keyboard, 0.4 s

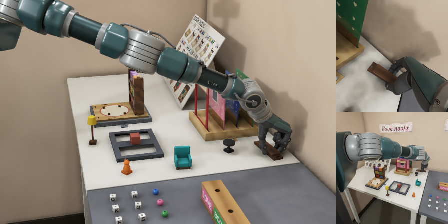R 319 647 1212, 0 100 0, 93 0 38, 27, tips 15 26 124, 23 68 125, 6 68 125, -10 41 57, -21 40 52. Base. Camera 1462, 0 40 92, 100 -1 0

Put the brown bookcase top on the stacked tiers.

> a1 r2 w1 x15 thumb -1 1 0 middle 0 -1 0 ring -1 1 -1 little 0 1 -1
